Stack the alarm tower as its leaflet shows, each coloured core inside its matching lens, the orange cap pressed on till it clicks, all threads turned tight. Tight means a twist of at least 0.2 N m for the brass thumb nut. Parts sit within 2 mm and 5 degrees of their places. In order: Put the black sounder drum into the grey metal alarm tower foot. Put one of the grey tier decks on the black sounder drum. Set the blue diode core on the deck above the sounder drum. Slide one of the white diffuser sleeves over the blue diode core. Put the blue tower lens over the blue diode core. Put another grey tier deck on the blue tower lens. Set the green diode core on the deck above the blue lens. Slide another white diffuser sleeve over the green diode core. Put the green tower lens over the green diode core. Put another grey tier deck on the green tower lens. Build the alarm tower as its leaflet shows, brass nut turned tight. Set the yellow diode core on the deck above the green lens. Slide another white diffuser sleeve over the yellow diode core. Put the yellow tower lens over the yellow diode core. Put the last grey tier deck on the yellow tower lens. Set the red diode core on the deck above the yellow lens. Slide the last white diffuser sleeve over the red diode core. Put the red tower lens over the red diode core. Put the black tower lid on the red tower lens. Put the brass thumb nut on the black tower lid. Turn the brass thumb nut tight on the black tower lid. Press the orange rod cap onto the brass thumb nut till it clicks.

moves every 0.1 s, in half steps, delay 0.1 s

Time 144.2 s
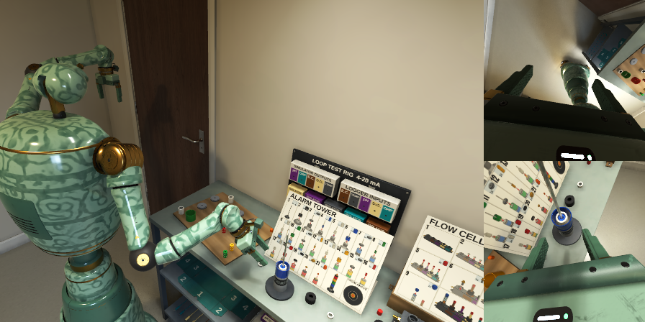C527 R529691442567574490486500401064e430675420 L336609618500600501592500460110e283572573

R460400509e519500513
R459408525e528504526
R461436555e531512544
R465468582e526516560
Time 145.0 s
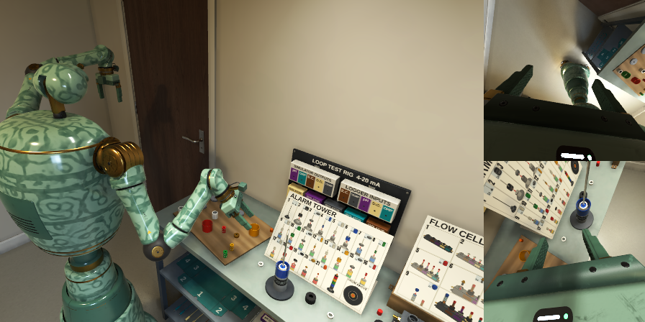C527 R515673466566574490485499401064e436679434 L337609618500600501592500460110e283572573

R488542601
R488542601
R486542599
R488542599
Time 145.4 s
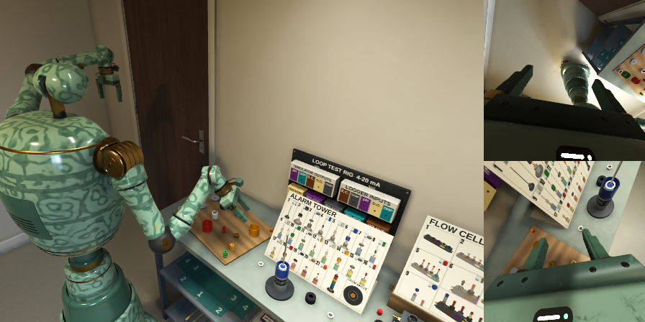C527 R513682487566574489485499401064e437681444 L336609618500600501592500460110e283572573

R488542599
R488542599
R486542599
R486542599
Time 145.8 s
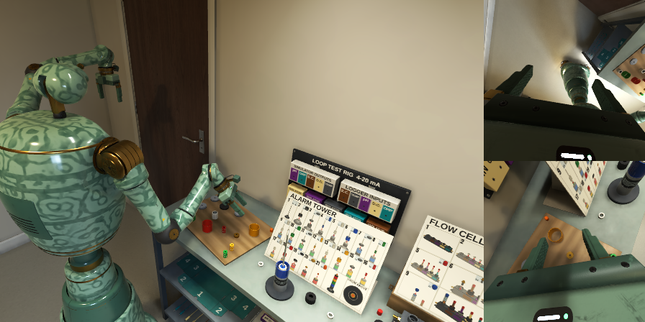C527 R510691508566574489485499401064e439681456 L337609618500600501592500460110e283572573

R486542599
R488542601
R488542601
R488544599
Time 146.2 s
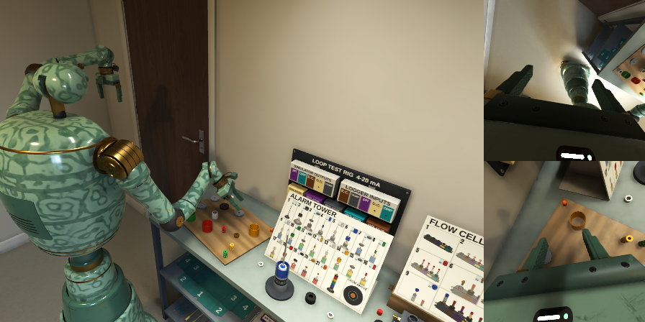C527 R508700529566574489485499401064e440679470 L336609618500600501592500460110e283572573

R490548591
R493550579
R499548550
R503538522
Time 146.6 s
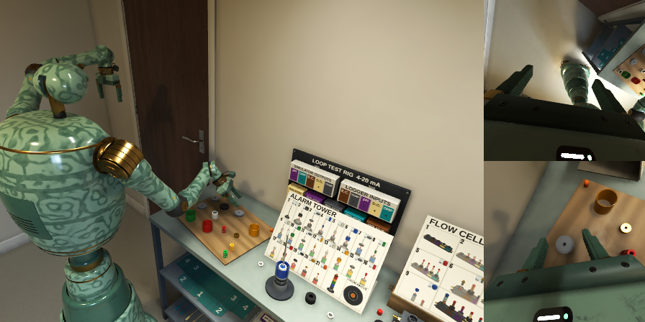C527 R506710547567574489485499401064e442673485 L336609618500600501592500460110e283572573

R504522502
hold
R500502498
R500500500
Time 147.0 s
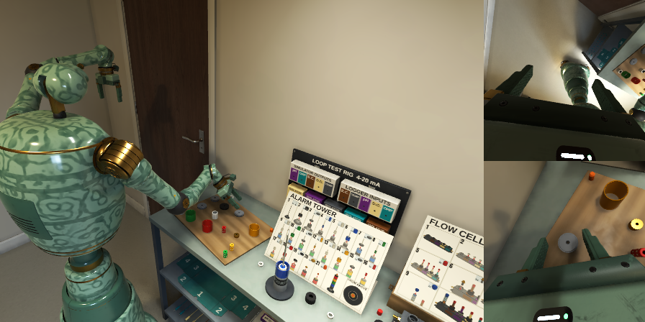C527 R507714549566574490485500401064e442672487 L337609618500600501592500460110e283572573

R502502500
R504510498
R506524498
R508542495
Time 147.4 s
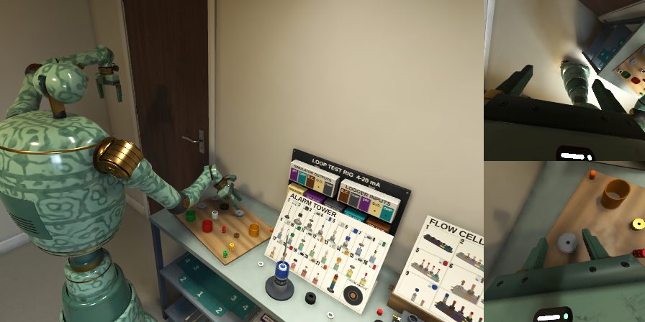C527 R508716549566574490485500401064e443672487 L336609618500600501592500460110e283572573

R508552495
R504548498
R502534498
R500520500
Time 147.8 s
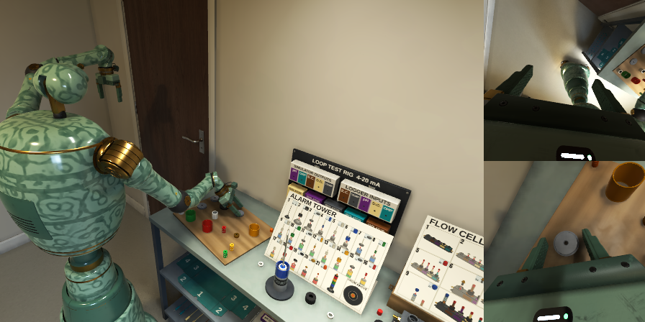C527 R509726548566574490485500401064e444671488 L337609618500600501592500460110e283572573

R500510500
hold
hold
R498500498502500500482
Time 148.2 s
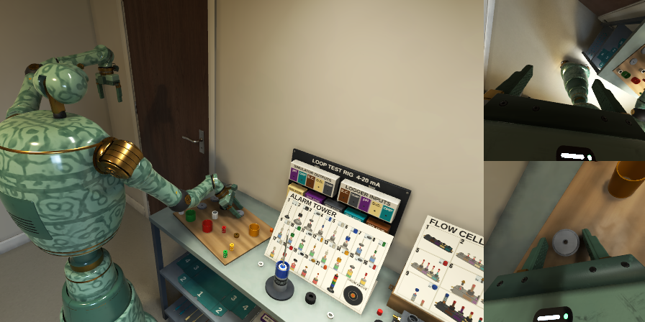C527 R509728548566574490485500401064e444670489 L336609618500600501592500460110e283572573

hold
R500500498500500500500
hold
R500498500500500500496
R500484500
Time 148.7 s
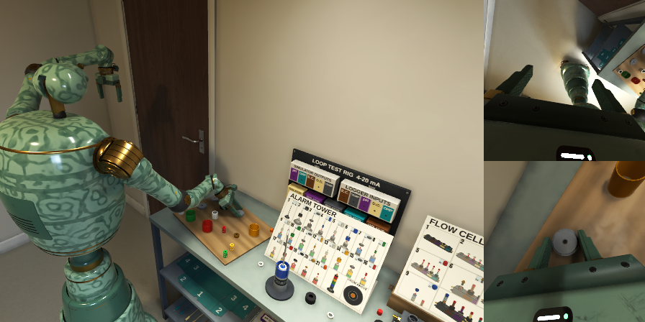C527 R509728548566574490485500401049e444670489 L336609618500600501592500460110e283572573

R500462500
R502432498
R503410492500498500500
R514408467500492500500
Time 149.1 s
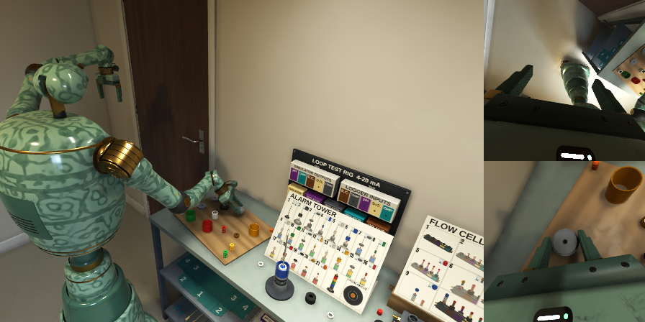C527 R509720548566574491485501401049e444671487 L337609618500600501592500460110e283572573

R522416440500486500500
R531430420498480500500
R534440412498478500500
R534444410500476500500
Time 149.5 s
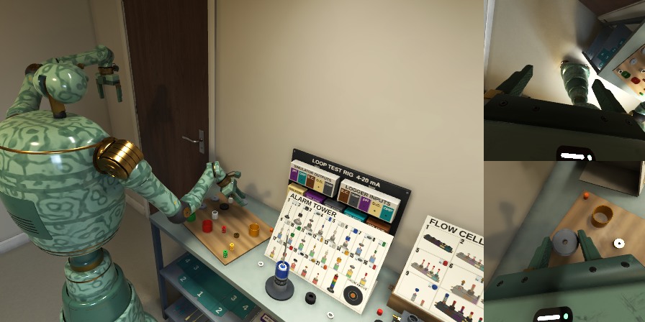C527 R513703538567575497495501400049e446675474 L337609618500600501592500460110e283572573

R534446410500476500500
R534444408500478500500
R534444408500482500500
R532444408500488500500
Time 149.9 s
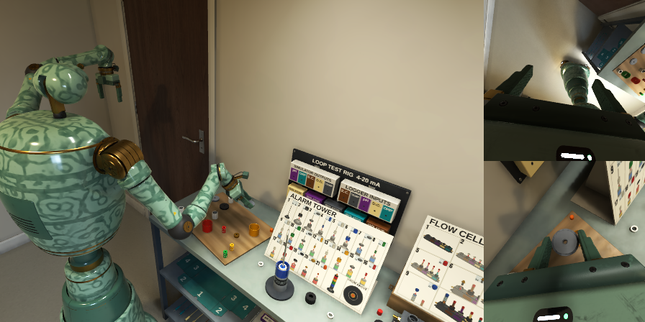C527 R520691519566574509513501401049e452674452 L336609618500600501592500460110e283572573

R534444408498492500500e511478427
R534444408
R534444406500502500500
R534444406500508500500
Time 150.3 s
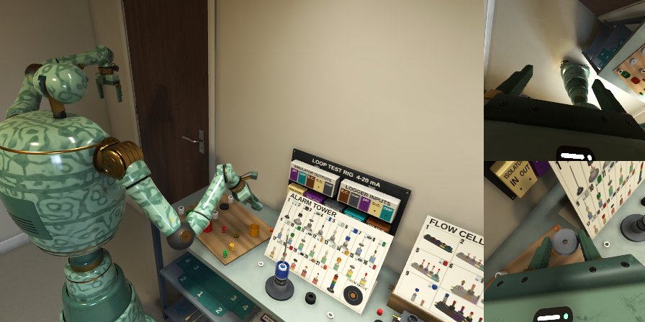C527 R527680500565574513520500402049e455669436 L336609618500600501592500460110e283572573

R534444406500514500500
R534444406498518500500e505488482
R534444404498522500500
R534442404500524500500
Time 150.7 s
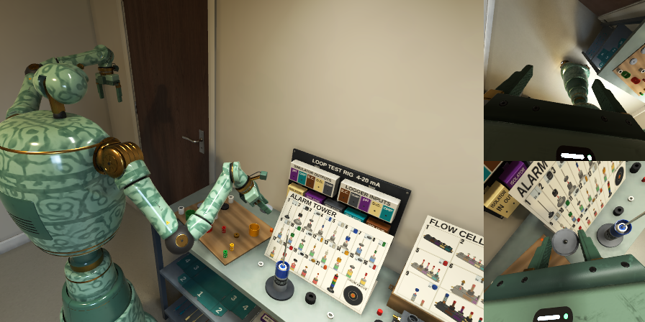C527 R534668480566574508512501401049e456665428 L336609618500600501592500460110e283572573

R534442404500526498500
R534446402498526500500
R534450402498524500500
R536468404500518500500e509486491
